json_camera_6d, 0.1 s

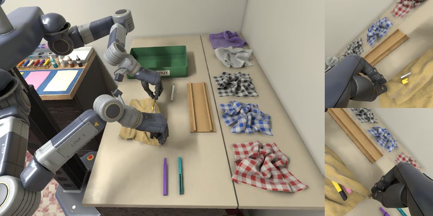R -15 98 721, 15 69 71, 94 -31 10, 0, tips 15 43 124, 22 53 126, 2 47 125, -13 47 122, -28 49 109. L -32 -52 865, 17 71 68, -98 6 18, 0, tips 17 -40 125, 23 -53 126, 8 -50 126, -12 -47 122, -27 -49 109. Base. Camera 641, -7 -72 -70
{"right": {"position": [-0.015, 0.098, 0.721], "rotation": [-0.292, -0.650, 0.701, 0.944, -0.311, 0.105], "gripper": 0.000, "thumb": [0.015, 0.043, 0.124], "index": [0.022, 0.053, 0.126], "middle": [0.002, 0.047, 0.125], "ring": [-0.013, 0.047, 0.122], "little": [-0.028, 0.049, 0.109]}, "left": {"position": [-0.032, -0.052, 0.865], "rotation": [-0.088, 0.698, -0.711, -0.981, 0.064, 0.184], "gripper": 0.000, "thumb": [0.017, -0.040, 0.125], "index": [0.023, -0.053, 0.126], "middle": [0.008, -0.050, 0.126], "ring": [-0.012, -0.047, 0.122], "little": [-0.027, -0.049, 0.109]}, "base": [0.000, 0.000, 0.000]}

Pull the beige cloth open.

{"right": {"position": [-0.007, 0.095, 0.717], "rotation": [-0.267, -0.653, 0.709, 0.948, -0.312, 0.070], "gripper": 0.000, "thumb": [0.020, 0.081, 0.102], "index": [0.018, 0.026, 0.113], "middle": [0.005, 0.038, 0.119], "ring": [-0.013, 0.047, 0.122], "little": [-0.028, 0.049, 0.109]}, "left": {"position": [-0.020, -0.054, 0.864], "rotation": [-0.131, 0.699, -0.703, -0.973, 0.045, 0.226], "gripper": 0.000, "thumb": [0.020, -0.080, 0.102], "index": [0.018, -0.028, 0.114], "middle": [0.005, -0.039, 0.120], "ring": [-0.012, -0.048, 0.121], "little": [-0.027, -0.049, 0.109]}, "base": [0.000, 0.000, 0.000]}
